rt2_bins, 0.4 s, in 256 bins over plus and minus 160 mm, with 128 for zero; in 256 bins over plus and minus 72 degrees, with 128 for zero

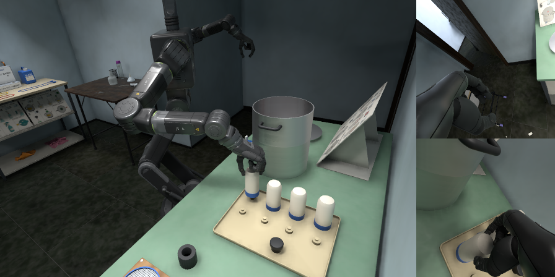R 261 -577 126, 0 0 -100, 100 -5 0, 25, tips 15 19 124, 14 75 125, 6 44 70, -10 40 62, -21 39 56. L 383 330 340, 0 0 -100, -100 0 0, 26, tips 15 -26 124, 24 -67 125, 6 -67 125, -10 -41 66, -21 -39 60. Base. Camera 143 -1261 641, -3 88 -48, 100 -2 -8

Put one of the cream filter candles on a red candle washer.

0 137 138 186 128 128 135 228 129 129 128 128 128 128 128 128 125 128 128 127 128 128 126 128 128 128 128 128 128 187 128 128 128 128 128 128 128 128 128 128 128 128 128 128 128 128 128 128
